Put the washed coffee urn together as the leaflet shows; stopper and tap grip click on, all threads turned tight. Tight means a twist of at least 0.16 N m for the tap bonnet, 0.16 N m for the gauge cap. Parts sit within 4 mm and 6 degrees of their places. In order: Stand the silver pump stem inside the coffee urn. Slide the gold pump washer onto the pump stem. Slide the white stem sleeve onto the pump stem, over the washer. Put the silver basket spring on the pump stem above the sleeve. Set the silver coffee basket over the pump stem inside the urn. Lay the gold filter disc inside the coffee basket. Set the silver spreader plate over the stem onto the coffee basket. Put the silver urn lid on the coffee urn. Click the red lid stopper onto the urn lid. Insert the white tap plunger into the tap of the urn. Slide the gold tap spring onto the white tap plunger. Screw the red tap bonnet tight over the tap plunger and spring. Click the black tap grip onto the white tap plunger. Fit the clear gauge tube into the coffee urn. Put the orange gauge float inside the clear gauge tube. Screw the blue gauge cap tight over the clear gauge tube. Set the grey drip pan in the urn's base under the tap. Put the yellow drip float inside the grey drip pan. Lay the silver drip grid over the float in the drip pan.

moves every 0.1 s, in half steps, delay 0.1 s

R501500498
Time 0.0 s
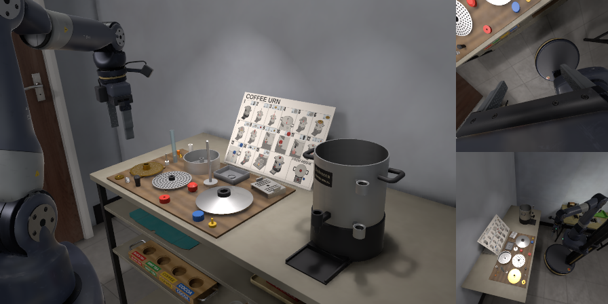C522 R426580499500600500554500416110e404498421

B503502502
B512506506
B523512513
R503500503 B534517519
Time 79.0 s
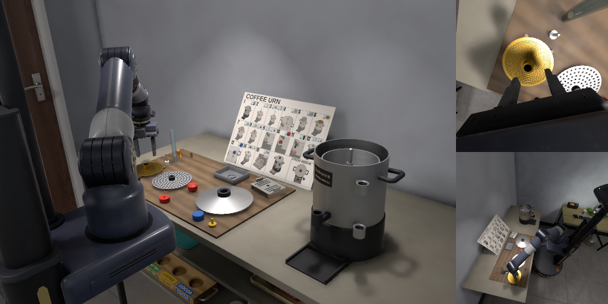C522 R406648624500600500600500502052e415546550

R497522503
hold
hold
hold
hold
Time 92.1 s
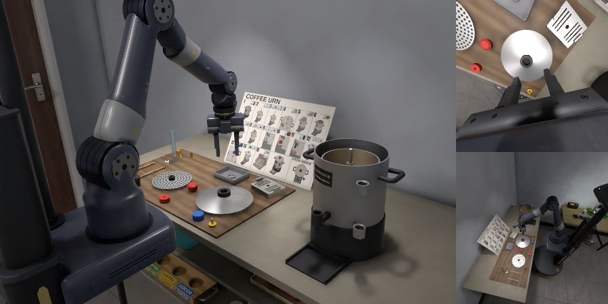C522 R488624557500600500600500502048e451509506

R421542557
R420542559
R422542558
R420544559
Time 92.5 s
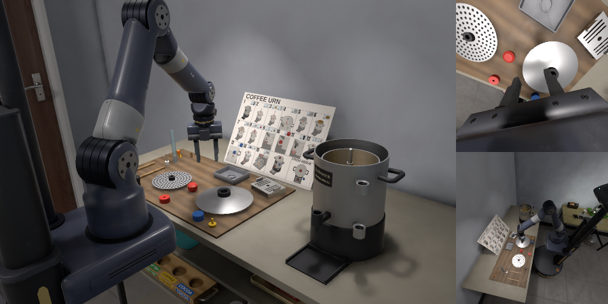C522 R468635572500600500600500502048e444515521

R420544559
R419544557
R419544557
R425540556
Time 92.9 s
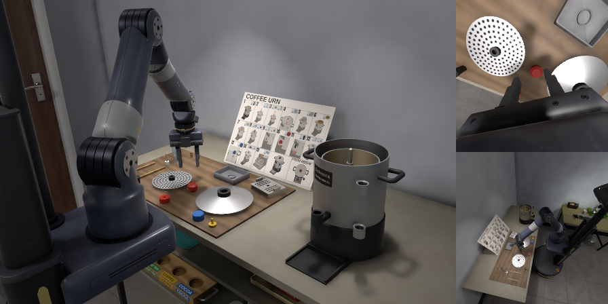C522 R450645585500600500600500502048e437524533

R429538553
R442532541
R459522527
R479510514
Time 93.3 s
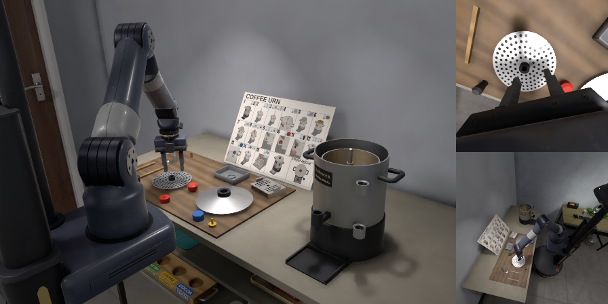C522 R436653596500600500600500502048e430531541

hold
R500498498500500500500
hold
hold
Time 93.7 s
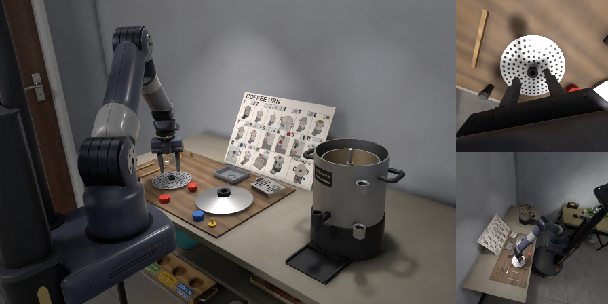C522 R434654597500600500600500502048e430532541

hold
hold
R503498497
R505498497
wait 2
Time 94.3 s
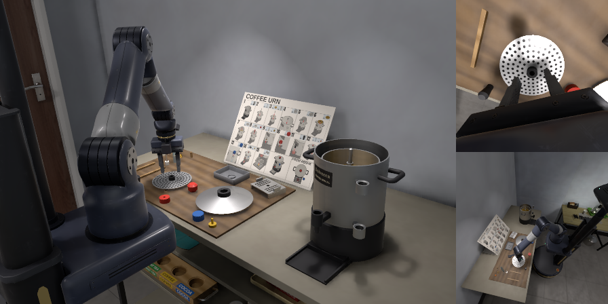C522 R435654597500600500600500502048e430532541

hold
R498518499
R498534499
R500536498502498500500
R500524498
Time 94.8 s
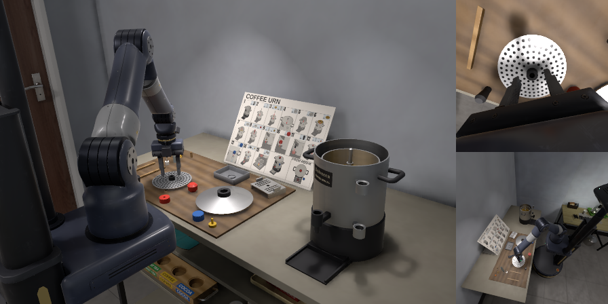C522 R434659597500600500600500502048e430535544

R500512498
hold
hold
R501498498500500500493
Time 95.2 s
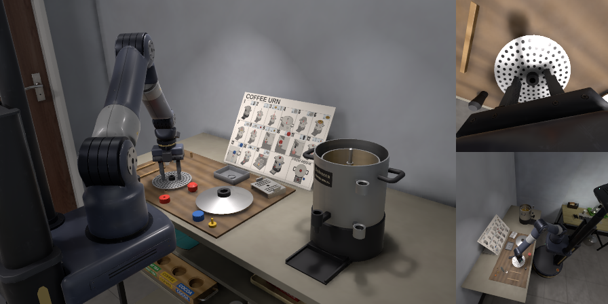C522 R434662597500600500600500503048e430536544

hold
R500498498500500500493
R500498498
R500498498500500500493
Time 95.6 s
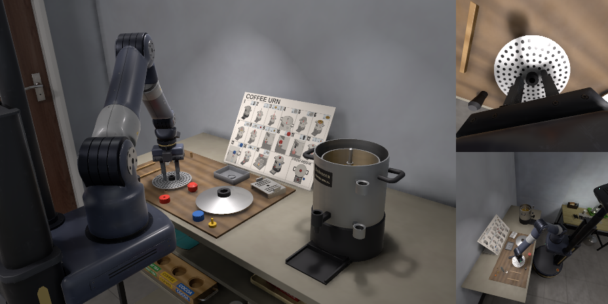C522 R434661597500600500600500503036e430536545

hold
R501498498500500500493
hold
R500498498500500500493
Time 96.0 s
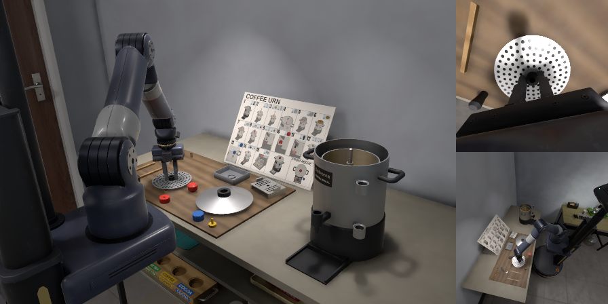C522 R434661597500600500600500503023e430536545

R500498498
hold
hold
R501468498
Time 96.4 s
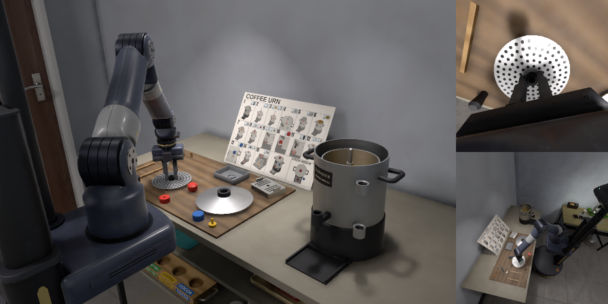C522 R434661597500600500600500503022e430536545

R506438492
R532432470
R559442446
R575448436
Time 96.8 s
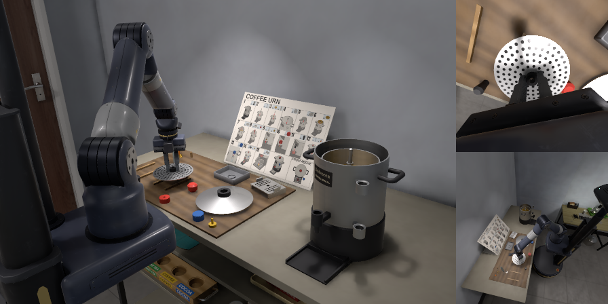C522 R441649591500600500600500503022e433526536

R576452434
R576452432
R572454435
R576452432
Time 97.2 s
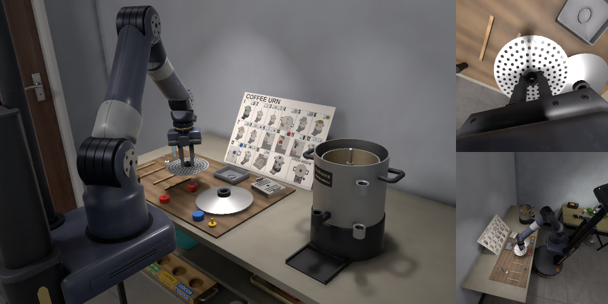C522 R457639577500600500600500503022e441516523

R576454432
R576452432
R574454434
R575454436
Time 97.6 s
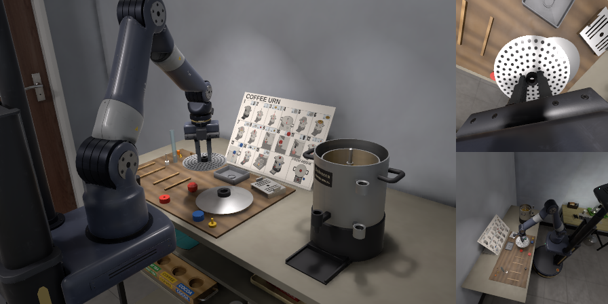C522 R474628563500600501600500503022e446509510

R574454434
R572454435
R576454434
R576454434
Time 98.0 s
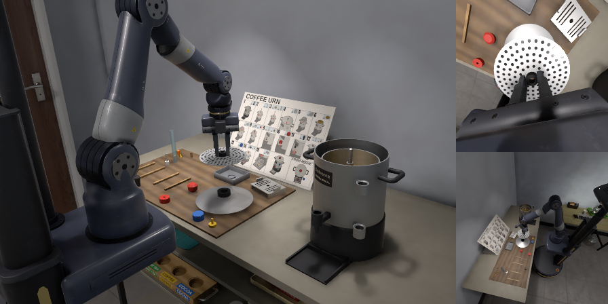C522 R488620550500600500600500503022e448506502

R575454436
R575454436
R577454436
R575454436
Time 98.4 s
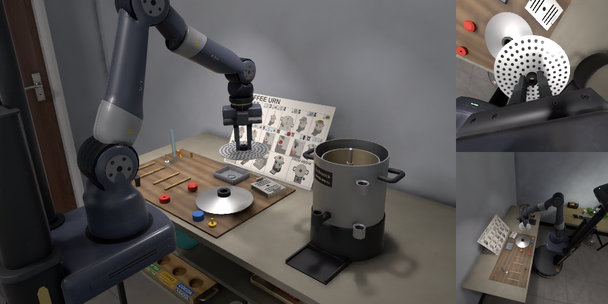C522 R507609534500600501600500503022e451503491

R577454438
R580454439
R581456443
R581456445500502500500
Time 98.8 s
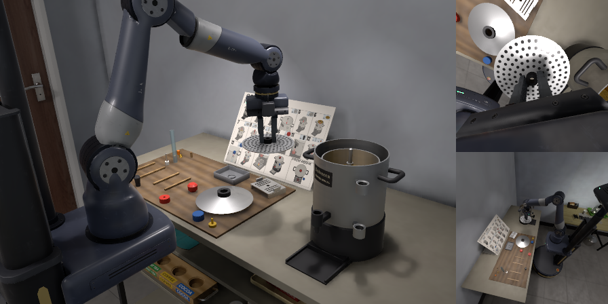C522 R524599521500600501600500503022e456504486

R586456446
R585456450
R585456450
R585456452
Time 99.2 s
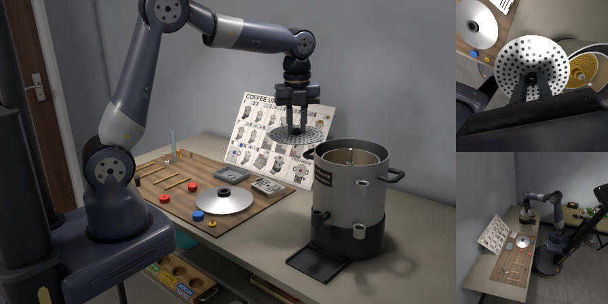C522 R541590511500600501600500502022e463507484

R589456453
R589458453
R587468454
R575502461
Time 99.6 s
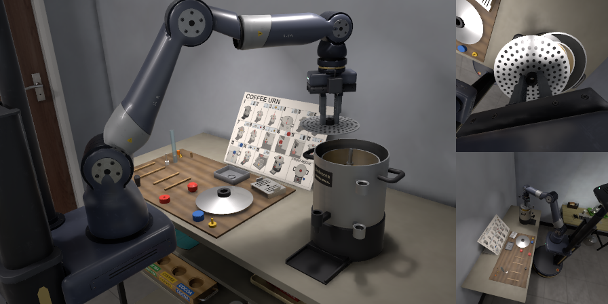C522 R560581501500600501600500502022e476514482

R558536469
R533548482
R511542493
R498524500
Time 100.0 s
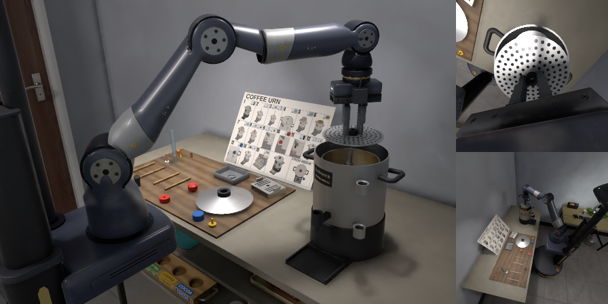C522 R571588495500600501600500502022e488523481

hold
hold
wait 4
R496498501
hold
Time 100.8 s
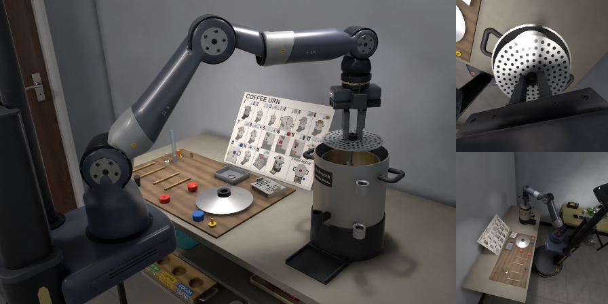C522 R571590496500600501600500502022e488524481

hold
hold
R498516499
R495534497
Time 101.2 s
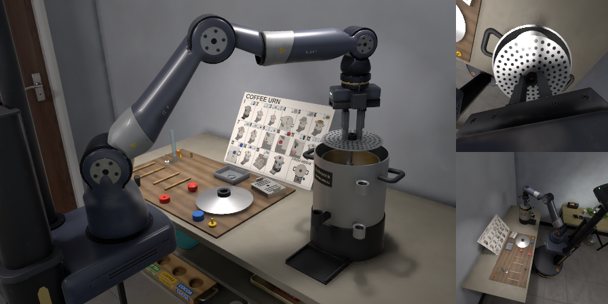C522 R571592496500600501600500502022e488524481

R495534497
R498526499
R498524500
R498524500
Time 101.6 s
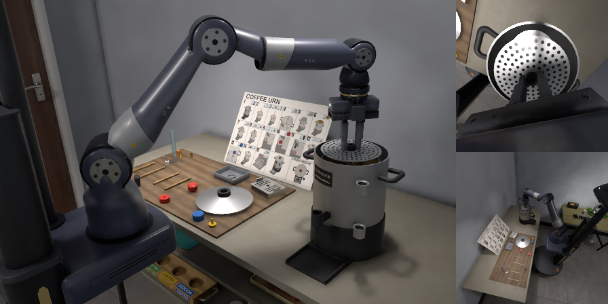C522 R570599496500600501600500502022e489524481

R498522499
R500520498
R498512499
hold
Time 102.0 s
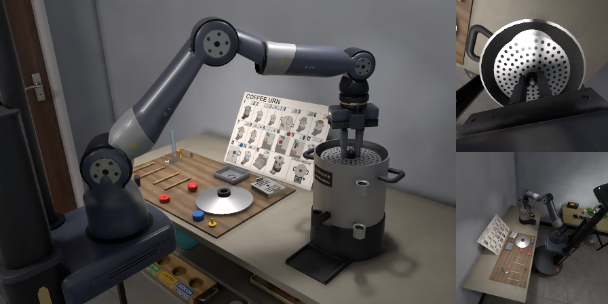C522 R570603495500600501600500502022e489525481

hold
hold
R498498500500500500518
hold
hold
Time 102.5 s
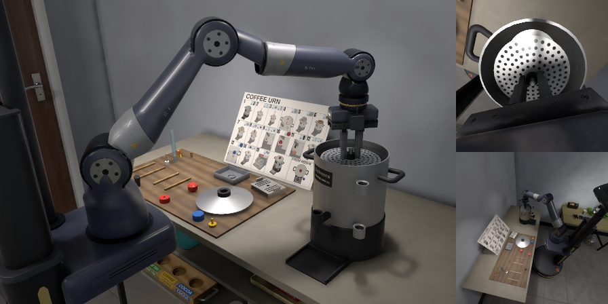C522 R570603496500600501600500502022e489525481

hold
hold
hold
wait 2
R500468498
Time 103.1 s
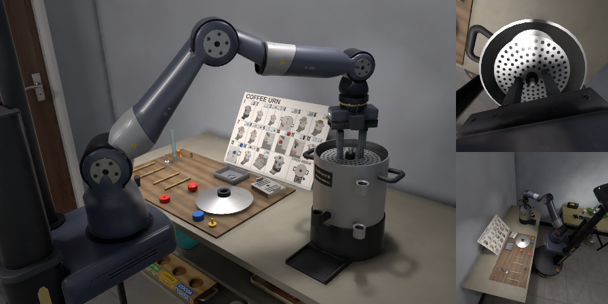C522 R570603496500600501600500502040e489525481

R498436499500500500527
R487420507
R471424517
R445462536
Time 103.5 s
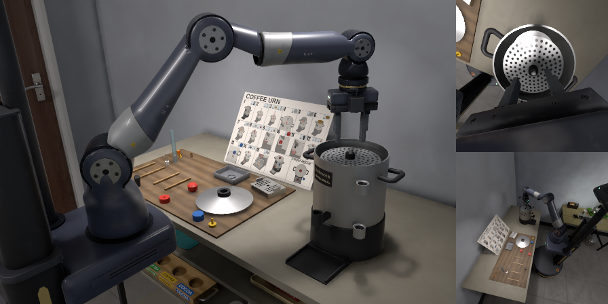C522 R568588497500600501600500502060e485521481

R424508550
R413526558
R412528559
R412528559
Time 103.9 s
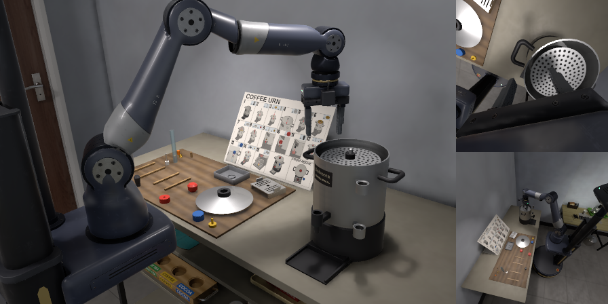C522 R550592509500600500600500502067e472512485

R413528558
R413526558
R412528559
R413528557
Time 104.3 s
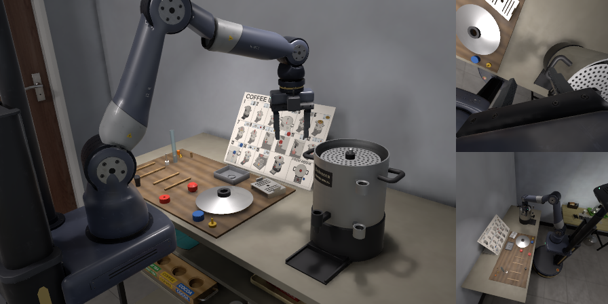C522 R534597521500600500600500502067e464508487

R413528557
R413528558
R413528558
R415528556
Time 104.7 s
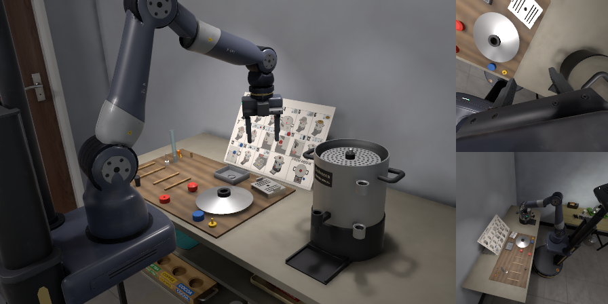C522 R512605536500600500600500502067e454504492

R417528556
R417534556
R422544552
R429562546
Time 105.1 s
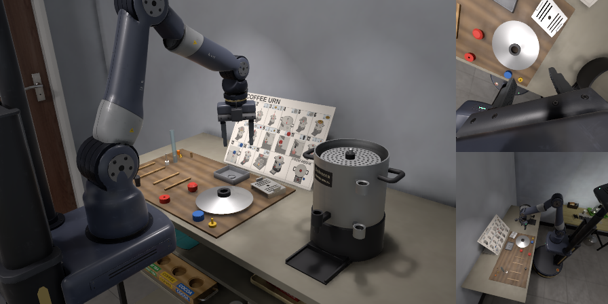C522 R497612546500600500600500502067e450504495

R442576539
R461588526
R473598517
R487598507
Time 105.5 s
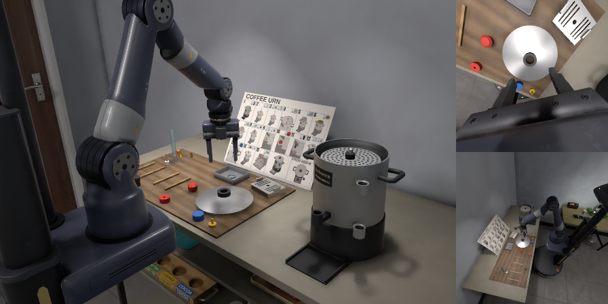C522 R485632555500600500600500502067e452511509

R496594501500498500500
R500572498
R500548498
R499522496
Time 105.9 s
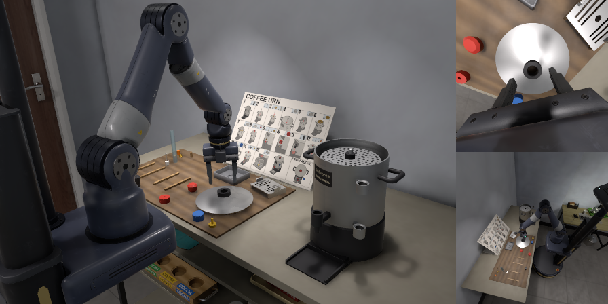C522 R485648555500600499600500503067e458518517

hold
R500498498
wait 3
R501500498
hold
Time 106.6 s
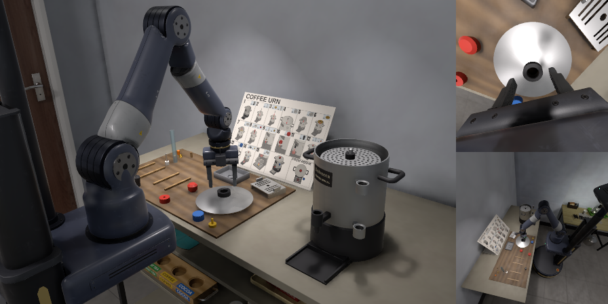C522 R485650555500600500600500503067e459519519

hold
hold
R501518498
R502534500502502501500
R502536500
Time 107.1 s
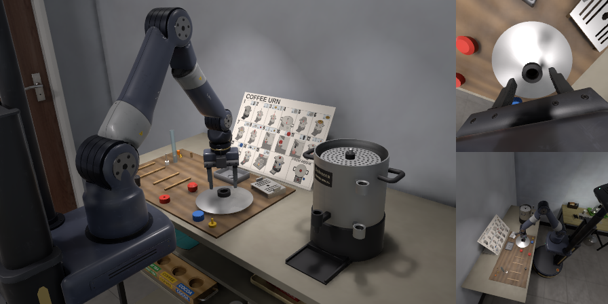C522 R485653555500600500600500502067e460520519

R500524498500500500500
R500512498
hold
hold
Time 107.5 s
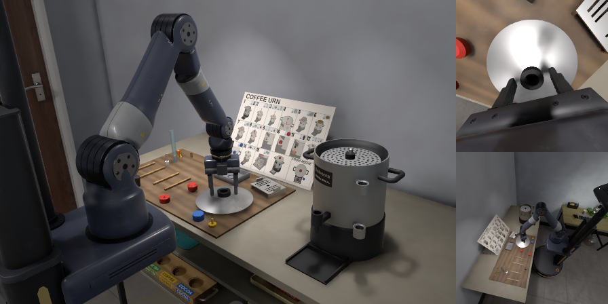C522 R485657555499600500600501502067e462524522

R500498498500500500460
R500498498500500500460
R500498498502500500460
R500500498502500500460
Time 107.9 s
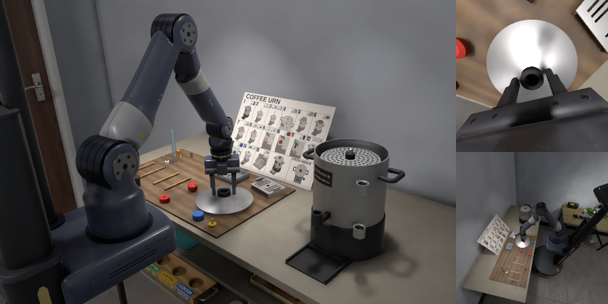C522 R485657555500600500600500502046e462524522

R500500498500500500460
R500500498500500500490
R500500498500500500490
R500500498500500500490
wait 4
R500468500
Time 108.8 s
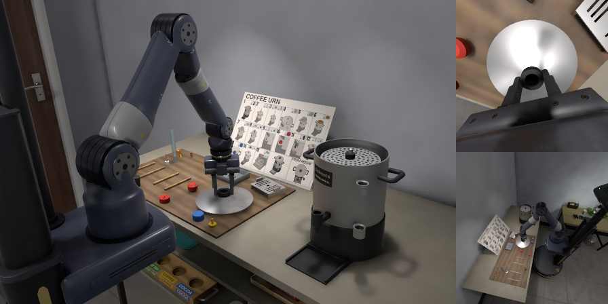C522 R485657555500600501600500502042e462524522

R500434500
R500408498
R500396498
R501392498
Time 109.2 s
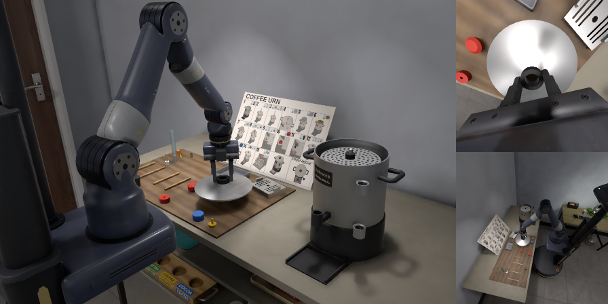C522 R485642555500600501600500502042e457517516

R501392498
R505394497
R511392493
R522396482498500499500
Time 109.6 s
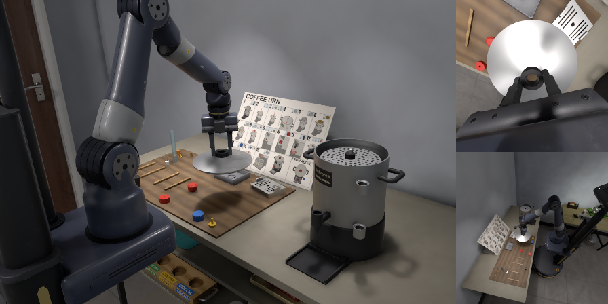C522 R486619555500600501600500502042e449507503

R534402471
R550418459
R561434448
R571446439
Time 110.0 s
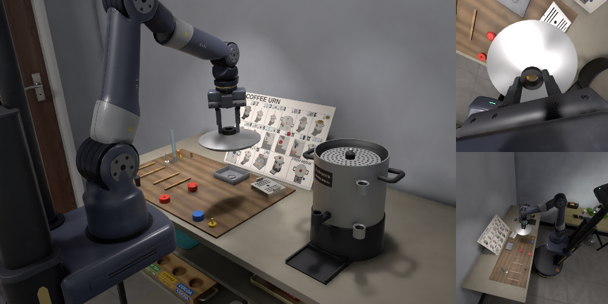C522 R496598546500600500600500502042e444502491

R577460436
R579468435
R580472433
R580472433
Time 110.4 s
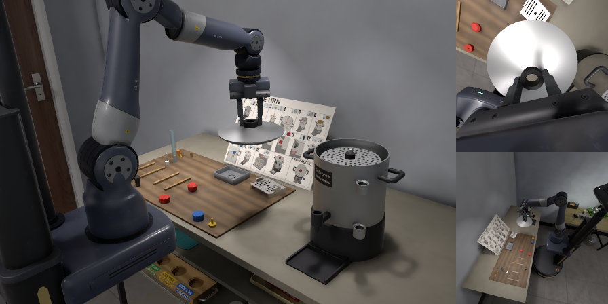C522 R513590532500600500600500502042e449502486

R581474435
R582474432
R580472433
R579472435
